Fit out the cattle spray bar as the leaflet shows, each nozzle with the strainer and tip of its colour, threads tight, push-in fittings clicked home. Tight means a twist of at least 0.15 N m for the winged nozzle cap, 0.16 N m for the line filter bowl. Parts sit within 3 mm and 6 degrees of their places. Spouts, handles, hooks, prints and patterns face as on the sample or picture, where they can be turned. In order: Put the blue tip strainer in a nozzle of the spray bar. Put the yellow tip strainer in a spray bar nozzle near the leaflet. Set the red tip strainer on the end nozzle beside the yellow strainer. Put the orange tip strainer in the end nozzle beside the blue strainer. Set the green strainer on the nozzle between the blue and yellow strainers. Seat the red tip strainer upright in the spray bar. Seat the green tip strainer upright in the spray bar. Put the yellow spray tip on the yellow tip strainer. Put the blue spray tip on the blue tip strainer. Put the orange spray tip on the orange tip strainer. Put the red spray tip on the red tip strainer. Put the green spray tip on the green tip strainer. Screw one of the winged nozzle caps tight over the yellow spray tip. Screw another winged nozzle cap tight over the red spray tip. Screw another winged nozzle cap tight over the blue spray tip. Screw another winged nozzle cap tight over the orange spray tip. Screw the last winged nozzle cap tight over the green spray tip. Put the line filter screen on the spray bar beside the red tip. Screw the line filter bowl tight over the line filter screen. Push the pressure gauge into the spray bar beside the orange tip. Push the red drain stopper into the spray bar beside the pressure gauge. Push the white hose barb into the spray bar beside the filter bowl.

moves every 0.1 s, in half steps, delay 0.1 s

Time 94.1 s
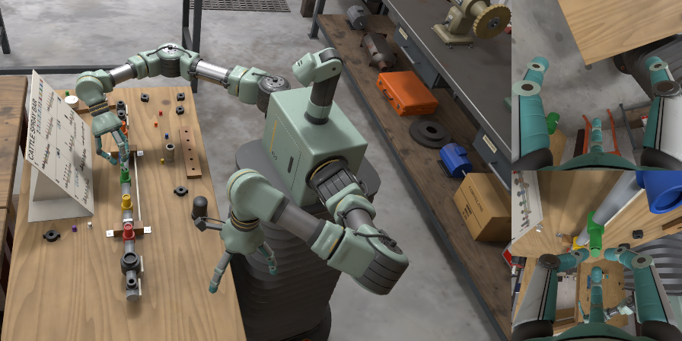C545 R429787536545574449589466530027t500478647i519511646m481511646e461737606 L521736410500600500460500592142t500582647i571459647m429459647e585693387

hold
hold
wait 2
R505504497
R508510492t500503500i498499500m503499500
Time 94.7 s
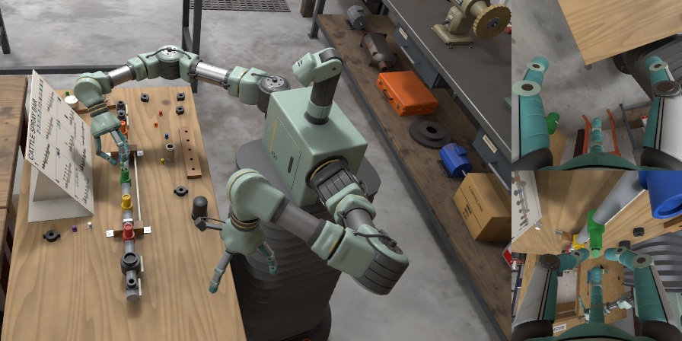C545 R429787536547571447588465531027t500478647i519511646m481511646e461738605 L521736410500600500460500592142t500582647i571459647m429459647e585693387

R511516487t500503499i497499499m503498499
R511514487t500502500i498499500m502499500
R508510492t500502499i498499499m503499499
Rt500505498i494497497m506497497
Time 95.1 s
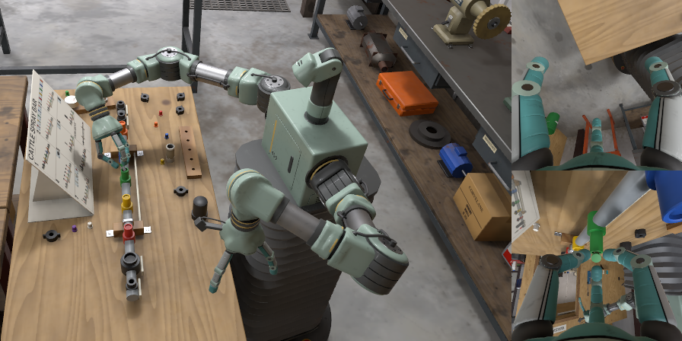C545 R430790534547571447588465531023t500481646i517510646m483510646e461740605 L521736410500600500460500592142t500582647i571459647m429459647e585693387

Rt500501500i499500500m501500500
Rt500503499i497498499m503498499
Rt500501501i500500502m500500502
Rt500502501m501499502
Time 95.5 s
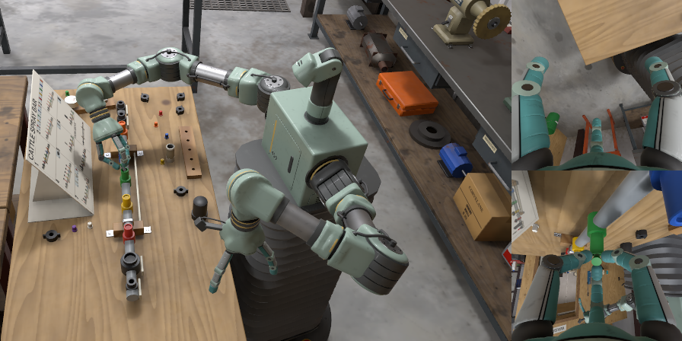C545 R431791534547571447588465531017t500483645i514509645m486508645e461740605 L521736410500600500460500592142t500582647i571459647m429459647e585693387

Rt500502502i499499502m501499502
Rt500503501i498498501m503498501
Rt500505500i497498500m505497500
Rt500506500i496497500m505497500
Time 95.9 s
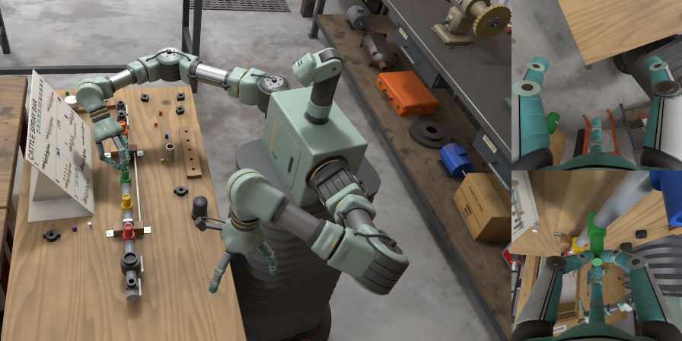C545 R431791534547571447588465531013t500486647i513508647m487507647e461740605 L521736410500600500460500592142t500582647i571459647m429459647e585693387

Rt500505500i495498500m505497500
Rt500501499i498499499m503498498
Rt500504497i494496496m507496495
Rt500508495i490494493m511494492
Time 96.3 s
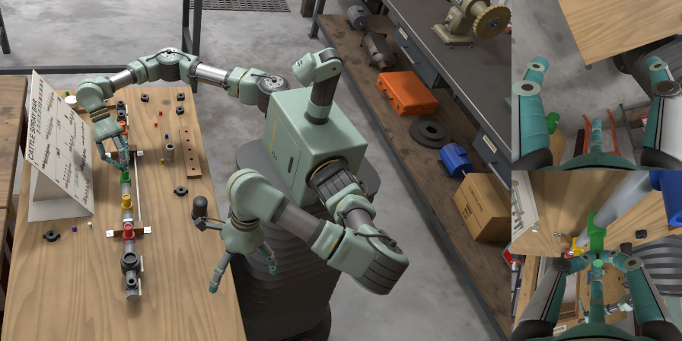C545 R431791534547571447588465531007t500490648i511507648m490506648e461740605 L521736410500600500460500592142t500582647i571459647m429459647e585693387

Rt500509495i489494493m512494493
R502496500m511494494
R500488502500500502500
R497482505503500503500
